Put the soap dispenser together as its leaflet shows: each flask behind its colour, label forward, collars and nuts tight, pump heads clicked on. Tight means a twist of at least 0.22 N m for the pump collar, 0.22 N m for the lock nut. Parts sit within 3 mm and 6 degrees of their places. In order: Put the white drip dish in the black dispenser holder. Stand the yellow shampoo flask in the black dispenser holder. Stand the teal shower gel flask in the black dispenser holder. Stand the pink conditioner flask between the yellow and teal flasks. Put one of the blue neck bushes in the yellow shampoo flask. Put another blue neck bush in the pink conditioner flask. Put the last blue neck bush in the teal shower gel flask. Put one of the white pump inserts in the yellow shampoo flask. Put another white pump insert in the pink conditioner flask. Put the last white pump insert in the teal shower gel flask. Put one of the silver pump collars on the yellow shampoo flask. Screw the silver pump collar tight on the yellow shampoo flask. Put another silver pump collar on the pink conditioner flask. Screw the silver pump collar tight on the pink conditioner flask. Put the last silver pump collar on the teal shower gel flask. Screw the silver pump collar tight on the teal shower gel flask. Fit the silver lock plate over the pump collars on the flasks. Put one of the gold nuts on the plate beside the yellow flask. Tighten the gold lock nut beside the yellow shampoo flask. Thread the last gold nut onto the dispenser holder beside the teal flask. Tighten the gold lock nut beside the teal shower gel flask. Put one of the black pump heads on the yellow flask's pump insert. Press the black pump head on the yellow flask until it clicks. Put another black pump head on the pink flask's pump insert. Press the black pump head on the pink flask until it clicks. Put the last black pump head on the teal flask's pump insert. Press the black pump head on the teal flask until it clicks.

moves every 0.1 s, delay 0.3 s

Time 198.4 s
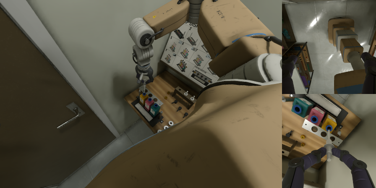C555 R505618352507598520406499535007t500488646i500511647e545523347 L404555254512598486577500564126t500575646i500426647e400483208 E460555

R501510499
R500517499
R500523498
R500527499500499501500
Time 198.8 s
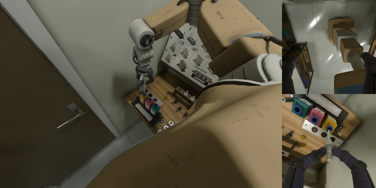C555 R505619353507598519406500535007t500488646i500511647e545524348 L404555254512598486577500564126t500575646i500426647e400483208 E460555

R500528499500499501500
R501526498
R501521498
R501512498
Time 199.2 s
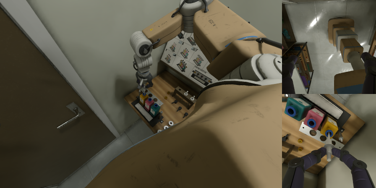C555 R505630353507598519406500534007t500488646i500511647e543530348 L404555254512598486577500564126t500575646i500426647e400483208 E460555

hold
hold
R500499499
R499501499
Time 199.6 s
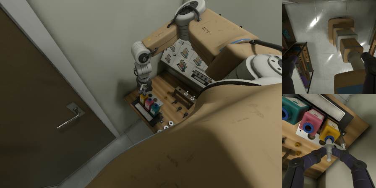C555 R505638352506598519406500534007t500488646i500511647e541537348 L404555254512598486577500564126t500575646i500426647e400483208 E460555

R499502498500501500500
R500503498
R500504498
R500504499
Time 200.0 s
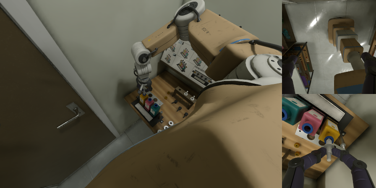C555 R504639352506598519406499535007t500488646i500511647e541537348 L404555254512598486577500564126t500575646i500426647e400483208 E460555

R501504499
R501504498
R500504498
R500504499501500501500e496502499
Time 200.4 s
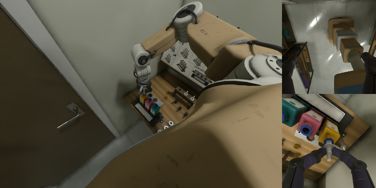C555 R504641352507598519406500535007t500488646i500511647e540539348 L404555254512598486577500564126t500575646i500426647e400483208 E460555

R500503499
R500503499
R501504499
R501504499
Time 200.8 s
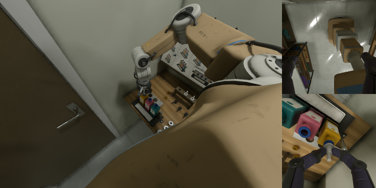C555 R504644352506598520406499535007t500488646i500511647e540540348 L404555254512598486577500564126t500575646i500426647e400483208 E460555

R501503498
R500502498
hold
R500498499
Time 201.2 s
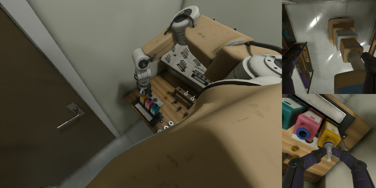C555 R504646352506598519406499535007t500488646i500511647e539541348 L404555254512598486577500564126t500575646i500426647e400483208 E460555

hold
R501499499
hold
hold
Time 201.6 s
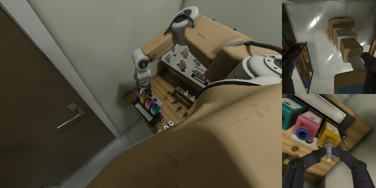C555 R504646352506598520406499535007t500488646i500512647e539542348 L403555254512598486577500564126t500575646i500426647e400483208 E460555

hold
Rt500513494i500481491
Rt500505498i500492497
Rt500499500i500501500
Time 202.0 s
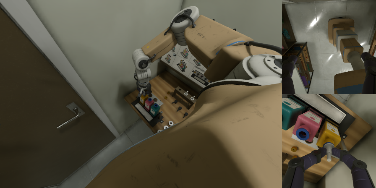C555 R504646352506598520406499535007t500488646i500512647e540542348 L404555254512598486577500564126t500575646i500426647e400483208 E460555

Rt500497500i500503500
Rt500495500i500504500
Rt500493500i500507500
hold
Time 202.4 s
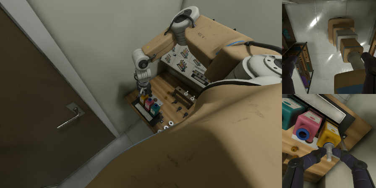C555 R504646352506598519406499535010t500487646i500513647e540542348 L404555254512598486577500564126t500575646i500426647e400483208 E460555

Rt500497500i500504500
Ri500501500
R500490499
R500480499
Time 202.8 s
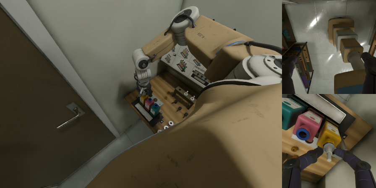C555 R504646352506598519406499535024t500480646i500520647e540542348 L404555254512598486577500564126t500575646i500426647e400483208 E460555

R503477498500501500500
R505477498499503500500
R516479500498506501500
R529482501498509502500
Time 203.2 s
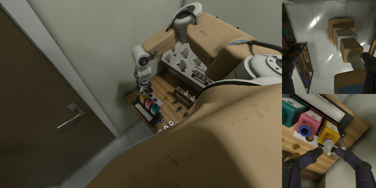C555 R504641352505598520406498535024t500480646i500520647e541539348 L404555254512598486577500564126t500575646i500426647e400483208 E460555

R541485502498511503500
R549489503497513503500
R552493502497514502500e554498491
R552495502497514502500e553499486
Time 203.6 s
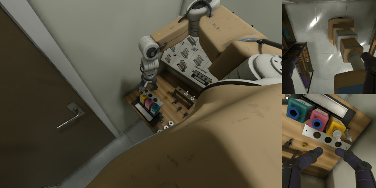C555 R513633353505598517411497545024t500480646i500520647e551534349 L404555254512598486577500564126t500575646i500426647e400483208 E460555

R550496502497513502500
R552498502497513502500
R552500502497514502500
R551502501497514502500
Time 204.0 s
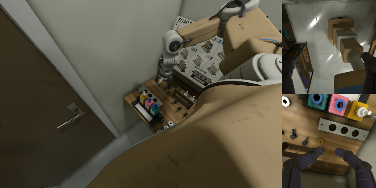C555 R535631354503599511422496562024t500480646i500520647e575534345 L403556254512598486577500564126t500575646i500426647e399483208 E460555

R551504502497514501500
R551506502497514501500
R549510501497513501500
R546513502497513500500
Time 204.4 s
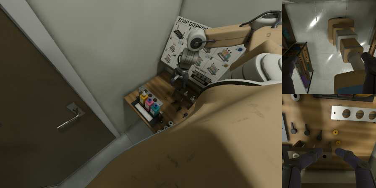C555 R560632356501600505439497579024t500480646i500520647e601539329 L403556254512598486577500564126t500575646i500426647e399483208 E460555

R535515501498511500500
R521516500499508500500
R510510499500504500500
R503502499
